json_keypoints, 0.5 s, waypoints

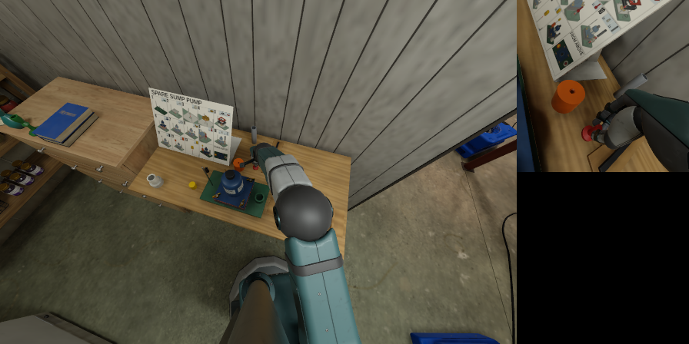R -13 680 898, 1 -10 -100, -8 99 -10, 5, tips 15 35 124, 25 56 126, 6 54 125. Base. Head 83 62. Camera -52 237 1635, 6 47 -88, 99 -12 0
{"arm": {"points": [-13.7, 691.7, 1017.0, -12.0, 667.9, 898.7, -14.0, 692.2, 896.3], "thumb": [15.2, 35.4, 124.4], "index": [24.6, 55.7, 126.2], "middle": [6.2, 54.1, 125.1]}, "base": [0.0, 0.0, 0.000], "head": [1.451, 1.081]}

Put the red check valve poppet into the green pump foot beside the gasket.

{"arm": {"points": [-13.1, 683.6, 1042.7, -11.7, 661.8, 924.2, -13.3, 681.7, 922.3], "thumb": [16.3, 42.9, 122.2], "index": [23.3, 50.7, 124.6], "middle": [6.1, 52.0, 124.1]}, "base": [0.1, 0.0, 0.000]}
